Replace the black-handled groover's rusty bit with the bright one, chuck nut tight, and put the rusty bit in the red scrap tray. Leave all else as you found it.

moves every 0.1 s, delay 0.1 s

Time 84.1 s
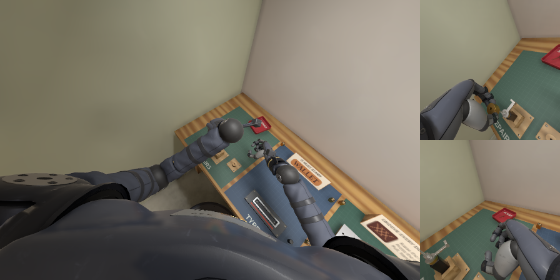C559 R550654329436568536550500587011t518528606i517565608m507543574r490541566l479539559e590623213 L512634335500600500531500405017t515471625i523441625m506439626r490457556l478459551e454624285 E512560

hold
hold
hold
L500501500
L500503501
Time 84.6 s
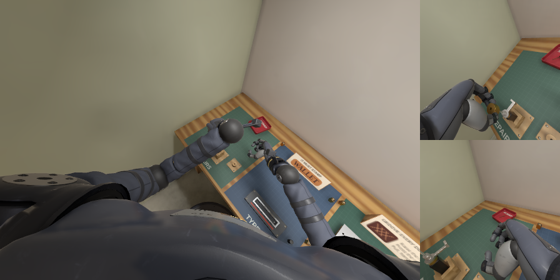C559 R550654329437568536550500587011t518528606i517565608m507543574r490541566l479539559e590623213 L512634335500600500531500405017t515471625i523441625m506439626r490457556l478459551e454624285 E512560

L500505501
L501505500
L501505500
L500504500t501483495i499507498m499508497
L500504500
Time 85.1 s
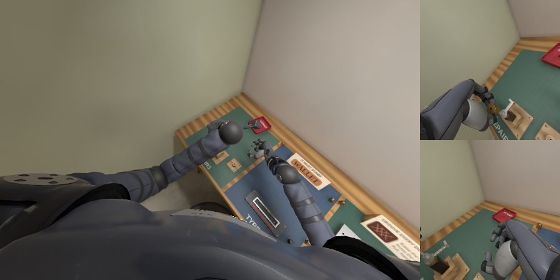C559 R550654329437568536550500587011t518528606i517565608m507543574r490541566l479539559e590623213 L513637335500600500530500405017t515471625i523441625m506439626r490457556l478459551e453625284 E512560

L500505500
L500505500
L500505500
L500505500
L500505500
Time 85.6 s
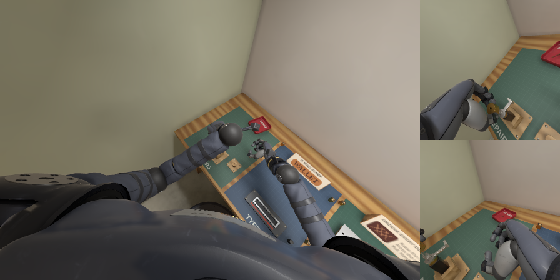C559 R550654329437568536550500587011t518528606i517565608m507543574r490541566l479539559e590623213 L513640335500600500531500405016t515471624i524441626m506439626r490457556l478459551e453625283 E512560

L499504499
L499504499
L500505500
L500505500
L500505500
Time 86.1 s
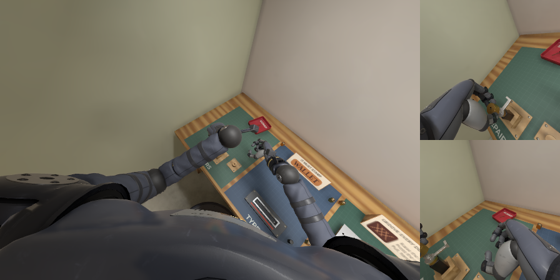C559 R550654329437568536550500587011t518528606i517565608m507543574r490541566l479539559e591623213 L512642335500600500531500405016t515471624i524441626m506439626r490457556l478459551e452626281 E512560

L500505500
L500504500
L500504500
L499505500
L499505500
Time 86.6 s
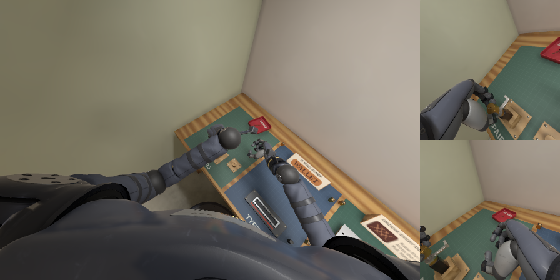C559 R550654329437568536550500587011t518528606i517565608m507543574r490541566l479539559e590623213 L513645335500600500531500405016t515471624i524441626m506439626r490457556l478459551e451626280 E512560

L500505500
L500507499
L500500500500500500500
L499499500
hold
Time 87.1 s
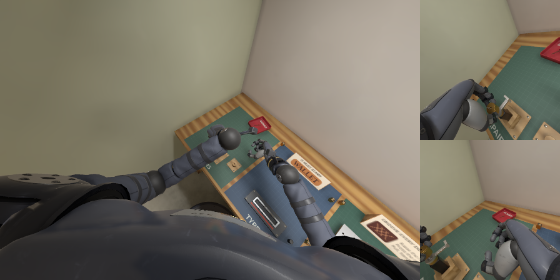C559 R550654329437568536550500587011t518528606i517565608m507543574r490541566l479539559e590623213 L513645336500600501530500405016t515471624i524440626m506438626r490457556l478459551e451626280 E512560

hold
Lt500484495i499508497m500509496
hold
hold
L500499500
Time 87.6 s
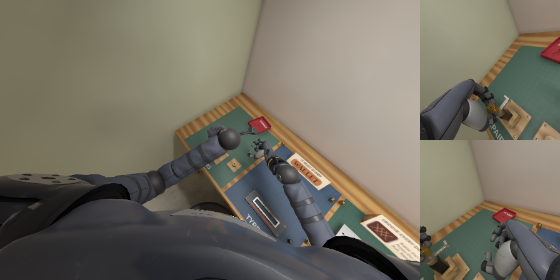C559 R550654329437568536550500587011t518528606i517565608m507543574r490541566l479539559e590623213 L512646335500600500531500405016t515471624i524441625m506439626r490457556l478459551e451626280 E512560

L500497500
L500497500
hold
hold
hold
hold
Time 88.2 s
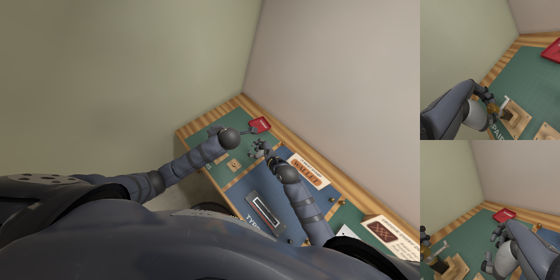C559 R550654329437568536550500587011t518528606i517565608m507543574r490541566l479539559e590623213 L512645335500600500531500405016t515471624i524441625m506438626r490457556l478459551e451626280 E512560

L500501499
L500503499
L499504499
L499504500
L500505500
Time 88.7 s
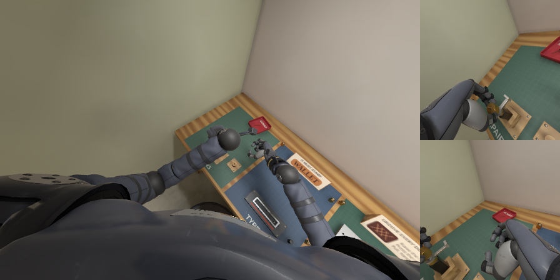C559 R550654329437568536550500587011t518528606i517565608m507543574r490541566l479539559e590623213 L512646335500600500531500405016t515471624i524441625m506438626r490457556l478459551e451626280 E512560

L500504500
hold
hold
L500500500500508500500
L500500500500518500500
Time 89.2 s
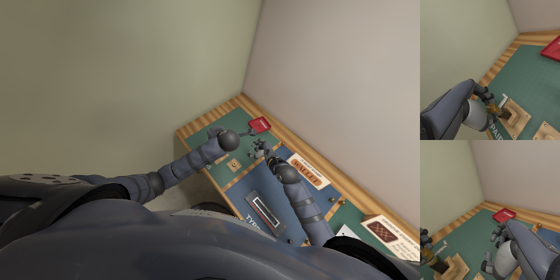C559 R550654329437568536550500587011t518528606i517565608m507543574r490541566l479539559e590623213 L512647335500600500529500404016t515471624i524441625m506438626r490457556l478459551e450627279 E512560

L500500500500532500500
L500499499500544500500e454490515
L500499499500549500500
L500499499499550500500
L499499498499550499500
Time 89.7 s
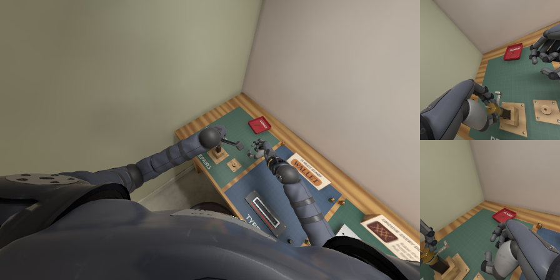C559 R550654329437568536550500587011t518528606i517565608m507543574r490541566l479539559e591623213 L513648335499600500459500409016t515471624i524441625m506439626r490457556l478459551e432623285 E512560

L499499498499551499500
L499499499499551499500
L499499499499550499500
L499499499500550500500
L499500499500550500500
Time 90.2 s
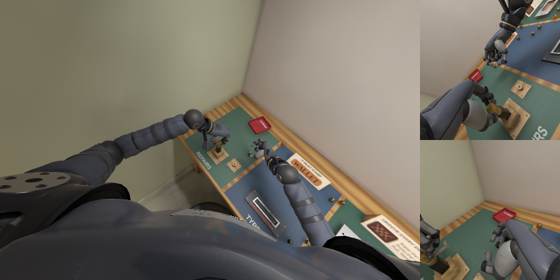C559 R550654329437568536550500587011t518528606i517565608m507543574r490541566l479539559e591623213 L512648334499600500402500480016t515471624i524441625m506438626r490457556l478459551e416608300 E512560

L499500499499551500500
L499499499499551500500
L499499500499550500500
L499499500499550500500
L499499500500551500500
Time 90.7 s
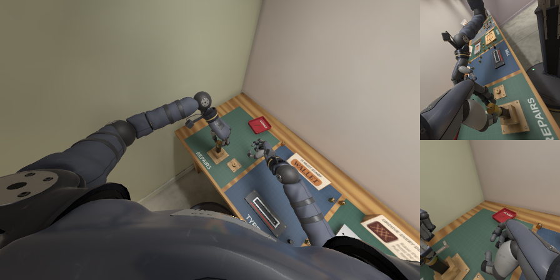C559 R550654329437568536550500587011t518528606i517565608m507543574r490541566l479539559e590623213 L512648334500600500427500568016t515471624i524441625m506439626r490457556l478459551e426598314 E512560

L499499500500551500500
L500499500500550500500t502484495
L500499500500550500500e540476516
L500499500501550500500e537466518
L499499501501549501500e534467513
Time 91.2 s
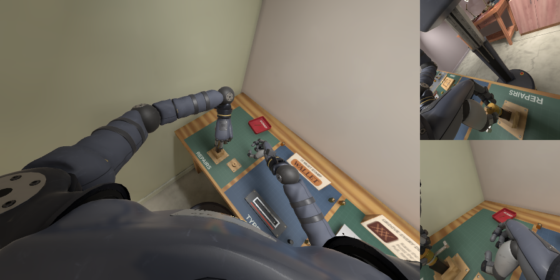C559 R550654329437568536550500587011t518528606i517565608m507543574r490541566l479539559e590623213 L512648334500600500514500599016t516471624i524441625m506439626r490457556l478459551e449589323 E512560

L499499501500542501500e527477507
L500499501500532500500e519481505
L499499500500517500500
hold
L499500500
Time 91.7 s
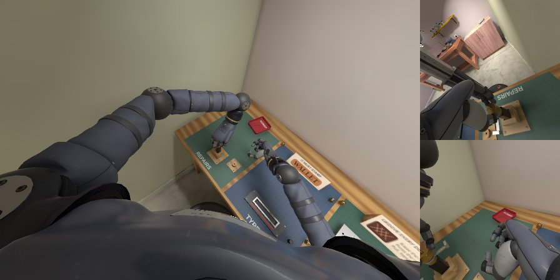C559 R550654329437568536550500587011t518528606i517565608m507543574r490541566l479539559e590623213 L511648335500600500566500575016t516471624i524441625m506439626r490457556l478459551e461577328 E512560

L500500500500500500500
hold
Lt500487497i498506498m500506498
L500500500500499500500t500496499i499502499m500502499
L500500500500497500500t500501500i500499500m500499500
L500500500500490500500t500502500i501498500m500498500
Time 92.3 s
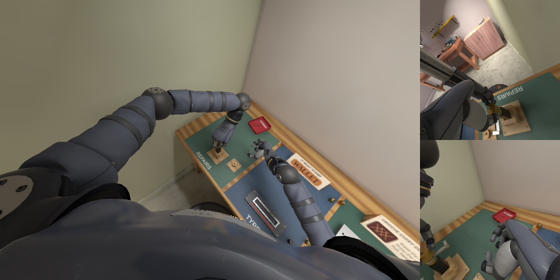C559 R550654329437568536550500587011t518528606i517565608m507543574r490541566l479539559e590623213 L511648335500600500566500575017t515472624i524441625m506439626r490457556l478459551e461577327 E512560

L499500500500481500500t500503500i501497500m500497500
L499500500500468500500t500504500i500496500m500496500e480503501
L500500499500456499500t500506500i500491500m500492500r500501502l500501501
L500500499500451499500t500503500i499492500r500502506l500502505
L499500500500450500500t500501500m500496499r500501504l500501504e458509497
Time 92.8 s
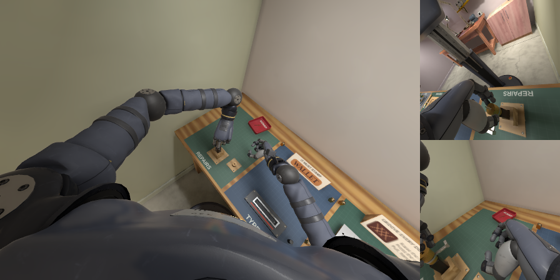C559 R550654329437568536550500587011t518528606i517565608m507543574r490541566l479539559e590623213 L511648335500600500524500597028t515477624i524435625m506433626r490457557l478459551e453580328 E512560

L500500500500450500500t500498500r500501503l500501503
L500500500500450499500r500500502l501500502
L500501499500451499500t500499500e453505489
L500500499500451500500r500500502
L500500500501451500500r500500502l500500502
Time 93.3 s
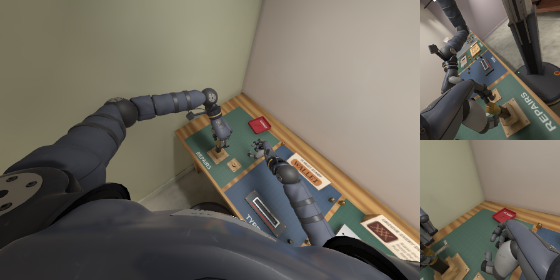C559 R550654329437568536550500587011t518528606i517565608m507543574r490541566l479539559e591623213 L512648335499600500435500576032t515477624i524430625m506429625r490459562l479461557e429584324 E512560

L500500499501452499500
L501500498500455499500r500500502l500500502e471506484
L501500498500457499500e479523476
L501500499500456499500e487532472
L500500500500456500500r500501501
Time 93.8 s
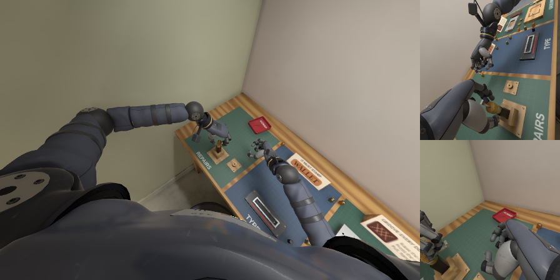C559 R550654329437568536550500587011t518528606i517565608m507543574r490541566l479539559e591623213 L512648334500600500400500499032t515477624i524430625m506429625r490459565l479461559e412588315 E512560

L500500500501455500500
L501501500501453500500
L501501500500451500500
L501501500500450501500
L501501500500450501500
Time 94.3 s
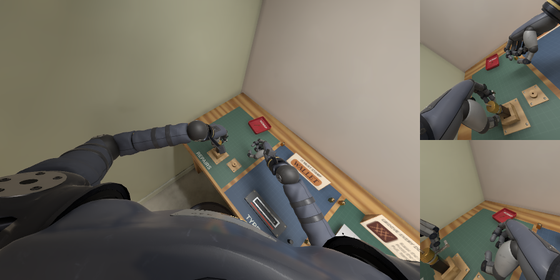C559 R550654329437568536550500587011t518528606i517565608m507543574r490541566l479539559e591623213 L512649335501600500436500423032t515477624i524430625m506429625r490460566l479461559e416605302 E512560

L501500500500450501500
L500501500500452501500e549521489
L500501499500460502500
L500501498500472502500
L501500498500486501500
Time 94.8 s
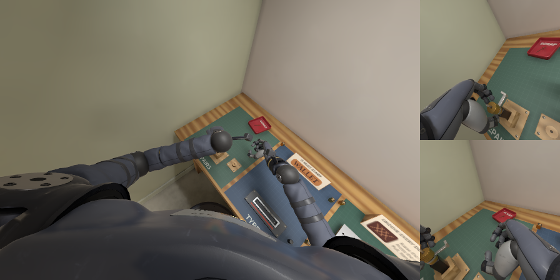C559 R550654329437568536550500587011t518528606i517565608m507543574r490541566l479539559e590623213 L512648335501600501519500402032t515477624i524430625m506429625r490460566l479461559e438619295 E512560

L500500499
hold
hold
Lt500495500i500505500m500504500
hold
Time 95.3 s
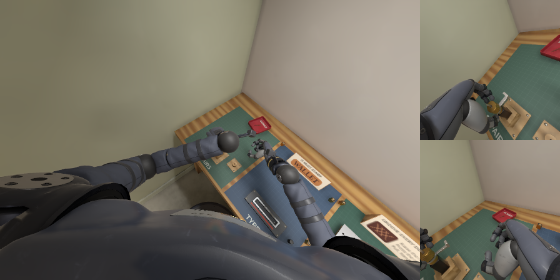C559 R550654329437568536550500587011t518528606i517565608m507543574r490541566l479539559e591623213 L512649335500600501531501405032t515477624i524430625m506429625r490460566l479461559e443620293 E512560

Lt500495500i500505500m500504500
Lt500495500i500505500m500504500
Lt500496500i500505500m500504500
L500500500499501500500t499500500i500500499m500504500
Li500499499m500504500
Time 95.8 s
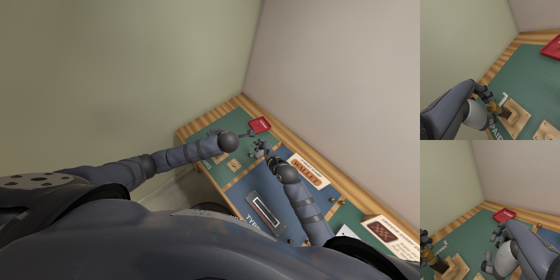C559 R550654329437568536550500587011t518528606i517565608m507543574r490541566l479539559e591623213 L512649335500600501530501405021t515471625i524435626m506436625r490460566l479461559e442620293 E512560

L500500500500503500500m500504500
L500500500500511500500m500502500
L500500500500521500500t500493498i500501500
L499500500500533500500t501490498i499503500m500501499r500500497l500500498e465487511
L499500500500544500500m500502499
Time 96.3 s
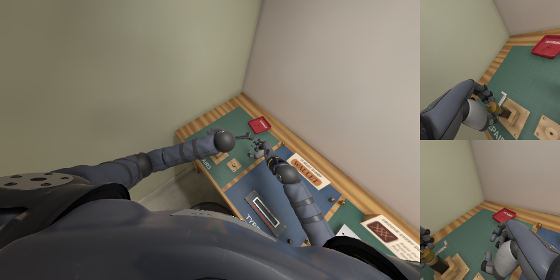C559 R550654329437568536550500587011t518528606i517565608m507543574r490541566l479539559e590623213 L512649335500600500513500401020t515472625i524435625m506439625r490460566l479461559e437618295 E512560

L500500500500549500500i499504499m500504498r500500497l501500497
L500500500500550499500t500491498i499505499m500505498r500500497
L500500499499550499500t500490497i499506498m500506497r500500497l501499498e463466519
L500500499499549499500t500488496m500506497r500500497l500500498
L500500500499547499500t500487496i499507498m500507497r500500497l500500498
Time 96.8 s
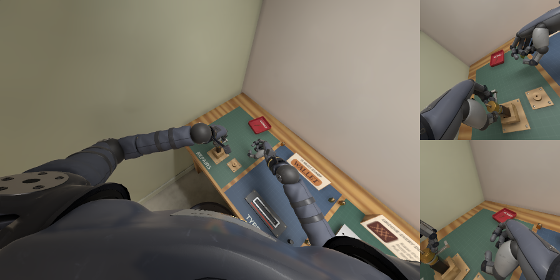C559 R550654329437568536550500587011t518528606i517565608m507543574r490541566l479539559e591623213 L512649335499600500431500427018t516469624i523435625m506438625r490460561l479460556e416605303 E512560

L500500499499546499500t500486496l500500498
L500500499500544499500r500499497l500499498e502468525
L500500500500542500500l500499498
L500500500500542500500
L500500500499545500500
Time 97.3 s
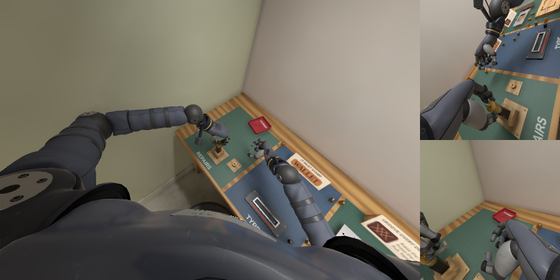C559 R550654329437568536550500587011t518528606i517565608m507543574r490541566l479539559e591623213 L512649335500600500400500503017t515469624i523435625m506438625r491459557l479459552e413588315 E512560

L500500499499548500500r499499499l500499499
L500500499500549500500
L500500499500549500500
L500500499500550500500t501491498i500505499m500506498r500498499
L500500499500550500500
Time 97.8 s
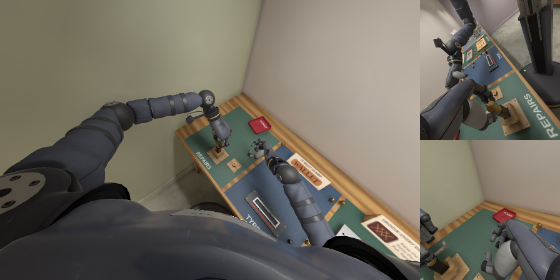C559 R550654329437568536550500587011t518528606i517565608m507543574r490541566l479539559e590623213 L512649335500600500440500580017t515469624i523435625m506438625r490458556l478458551e431586323 E512560

L500500499500550500500t501490497e547485510
L500500500500550501500t501487496i499505498m500506497
L499500500500549501500t501488497
L500500500500546500500t501488496e532490501
L500500500500539500500t500489497m500506498
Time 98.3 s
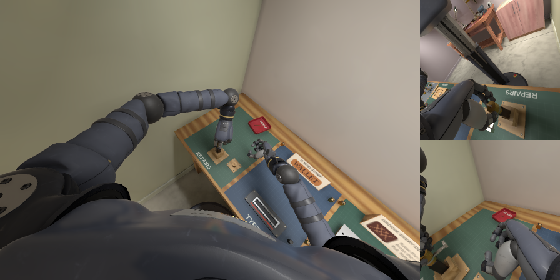C559 R550654329437568536550500587011t518528606i517565608m507543574r490541566l479539559e590623213 L512649334500600500529500596017t515469624i524436625m506438625r490457556l478458551e455581327 E512560

L499500500500528500500t500491497i499504499m500505498
L499500499500513500500
hold
L500500500500500500500
hold
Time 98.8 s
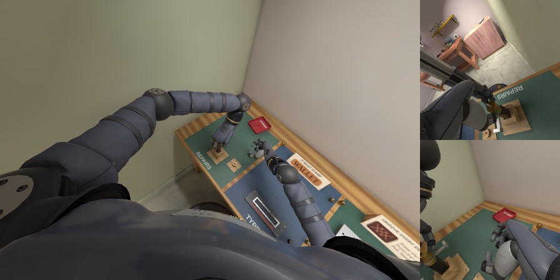C559 R550654329437568536550500587011t518528606i517565608m507543574r490541566l479539559e590623213 L512649334500600500566500575017t515469624i524436625m506439625r490457556l478458551e461578327 E512560

hold
L500500500500499500500t500494499i500503500m500503499
L500500500500497500500t500499500i500501500m500501500
L499500500500490500500t500501500i500499500m500499500
L499500500500481500500t500502500i500497500m500497500
L499500500500468500500t500503500i500496500m500496500
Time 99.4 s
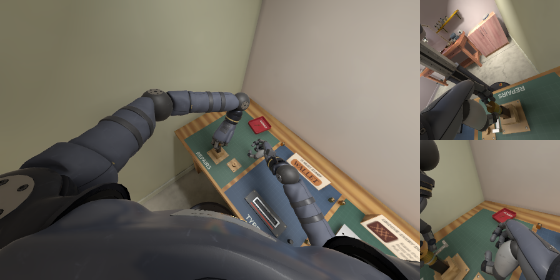C559 R550654329437568536550500587011t518528606i517565608m507543574r490541566l479539559e590623213 L512649335500600500557500582020t515471624i524435625m506437625r490457556l478458551e461578327 E512560

L500500500500456500500t500504500i500495500m500496500e471507500
L499500500500451500500i500498500m500495500r500501501l500500501
L499500500500450500500r500501502
L500500499500450499500t501502500m500497500r500502504l501502503e454508495
L500500499500451499500r500501503l500501503
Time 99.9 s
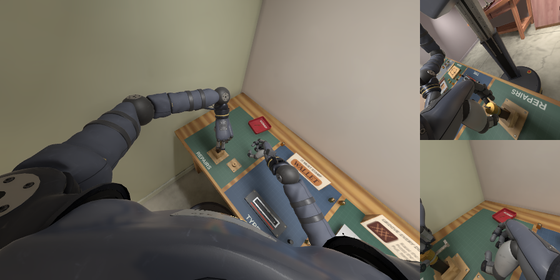C559 R550654329437568536550500587011t518528606i517565608m507543574r490541566l479539559e591623213 L512649335499600500477500597029t514475624i524431625m506431625r490458557l478458552e445583326 E512560

L500499500500451499500i500499500m501499500r500501506l501502505
L500500500500450499500t500501500r500501505e455503487
L500500499500451499500l500500503
L500500499501452500500r500500502l500500502
L500500498500454500500r500500502l500500502e471508483
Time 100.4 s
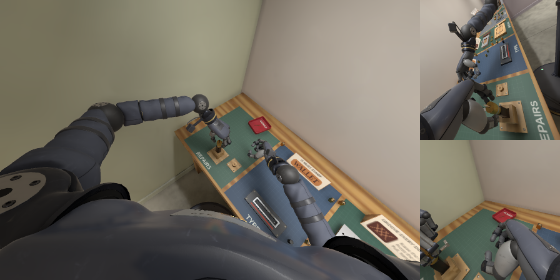C559 R550654329437568536550500587011t518528606i517565608m507543574r490541566l479539559e591623213 L512649335499600500408499539032t515476624i524430625m507430625r490460564l478460557e421585320 E512560

L501499498500455499500r500500502e479526474
L501500499500455499500e487534471
L500500501501456500500
L500500500501455500500
L501500500500453500500
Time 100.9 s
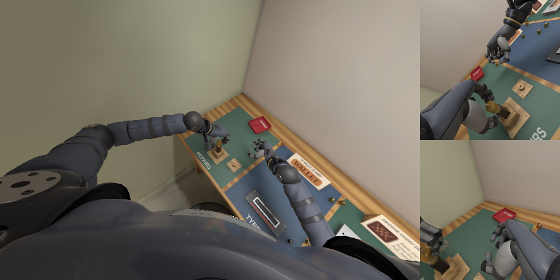C559 R550654329437568536550500587011t518528606i517565608m507543574r490541566l479539559e591623213 L512649335500600500410500457032t515477624i524430625m507430625r490460566l478461559e411596309 E512560

L501500500500451500500
L501500500500450501500
L500501500500449501500
L500501500500449501500
L500501499500453501500
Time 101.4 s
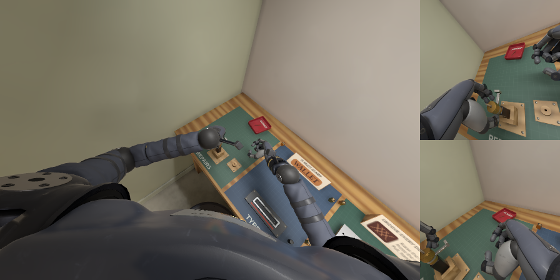C559 R550654329437568536550500587011t518528606i517565608m507543574r490541566l479539559e591623213 L512649335501600500480500402032t515477624i524430625m507430625r490460566l478461559e425614297 E512560

L501500498500462502500e542512491
L501500499500474502500
L500501499500487501500
L499501499
hold
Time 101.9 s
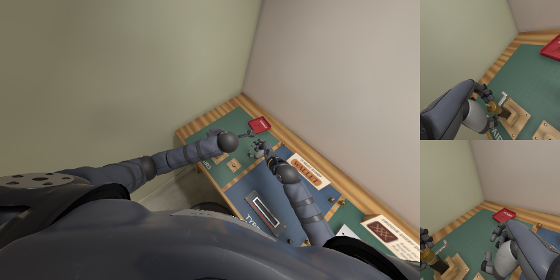C559 R550654329437568536550500587011t518528606i517565608m507543574r490541566l479539559e590623213 L512649334501600501531500405032t515477624i524430625m507430625r490460566l478461559e442621292 E512560

hold
Lt500496500i500504500m500504500
hold
Lt500496500i500504500m500504500
L500500500t500496500i500504500m500505500
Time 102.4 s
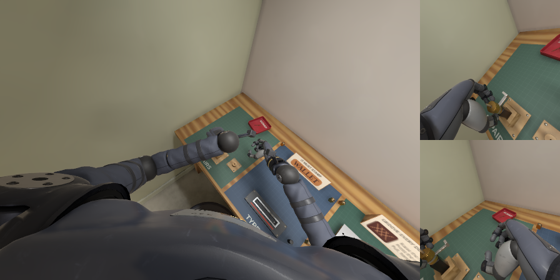C559 R550654329437568536550500587011t518528606i517565608m507543574r490541566l479539559e590623213 L512649335500600501531500405025t515473624i524433625m507433625r490460566l478461559e443621292 E512560

L500500500500501500500i500504500
Lt500496500i500504500m500505500
L500500500500501500500t500501500i499500500m500505500
L500500500500503500500m500505500
L500500500500510500500t500496499i499502499m500501499
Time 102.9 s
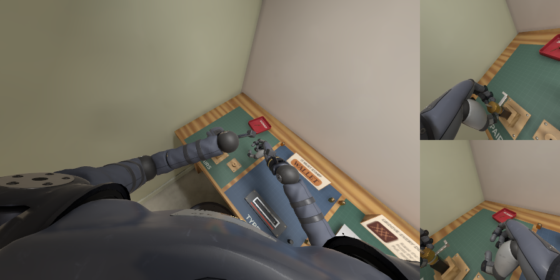C559 R550654329437568536550500587011t518528606i517565608m507543574r490541566l479539559e590623213 L512649335500600500529500404020t515472625i524436625m507439625r490460566l478461559e443620292 E512560

L500500500500520500500t500489498i500505499m500501499r500500498l501500499
L500500500500534500500i500505499r500500497l501500497
L499500500500544500500t500491498e455480515
L499500500499549500500t501491498i499506499m499504499r500500497
L500501500499550500500t501490497i499507498m499505498r500500497l500500498
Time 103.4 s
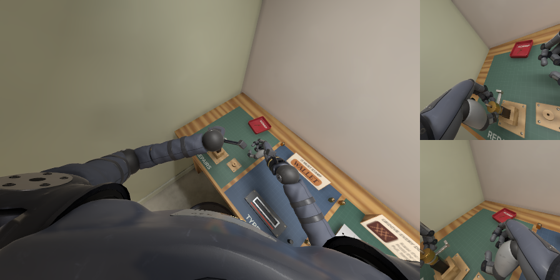C559 R550654329437568536550500587011t518528606i517565608m507543574r490541566l479539559e591623213 L512649335500600500472500404018t515470624i524436625m507439625r490460563l479460557e429616296 E512560

L500501499500550499500t501488497l500500498
L500500499499549499500t501486496i499508498m500505498r500500497l500499498
L499500500499547500500t502485495i498509497m500506497l500499498
L500501500499546500500r500499497l500499498
L500501500499544499500l500499498e500467526
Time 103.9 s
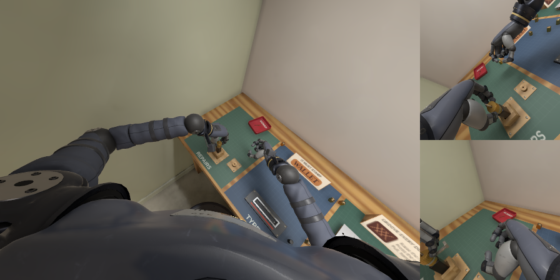C559 R550654329437568536550500587011t518528606i517565608m507543574r490541566l479539559e591623213 L512649334499600500407499464016t515469624i524436625m506440625r490460559l479460554e412599307 E512560

L500500500499542499500l500499498
L499500501500542500500r499499498
L500500500500545500500
L500500500500548500500
L500500500499549500500t501486496r500498499
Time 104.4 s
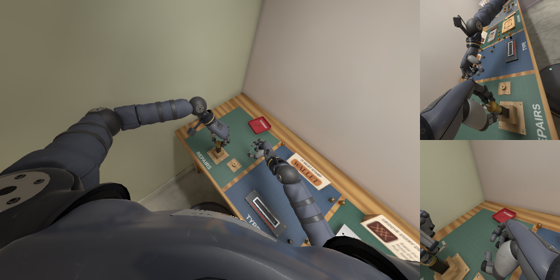C559 R550654329437568536550500587011t518528606i517565608m507543574r490541566l479539559e591623213 L512649335500600500410499544016t515469624i523436625m506440625r490458556l478458551e418588318 E512560

L500500500499549500500
L500500499500550500500
L500500499501550500500e546490511
L500500500500550500500e545484510
L500500500500550500500
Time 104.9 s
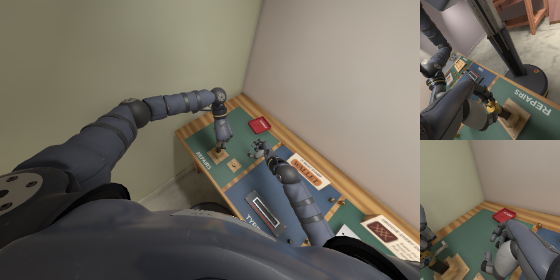C559 R550654329437568536550500587011t518528606i517565608m507543574r490541566l479539559e590623213 L512649334500600500483500598016t515469624i523436625m506440625r490457556l478458551e441585325 E512560

L500500500500549500500
L500500500500546500500e532489501
L499500500500539500500
L499500500500528501500
L500500500500514501500
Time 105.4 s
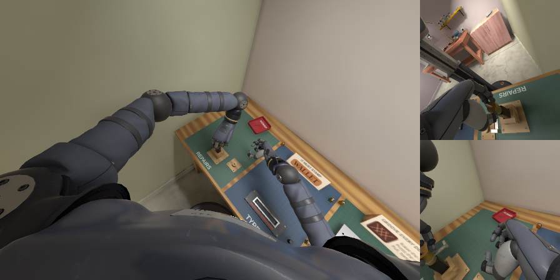C559 R550654329437568536550500587011t518528606i517565608m507543574r490541566l479539559e590623213 L512649335500600500561500579016t515469624i523436625m506440625r490457556l478458551e460579327 E512560

hold
hold
L499500499500498499500t501488497i499508498m500504499
L500500499500496499500t501495499i500503499m500502499
L500500500500490500500t500501500i500499500m500499500
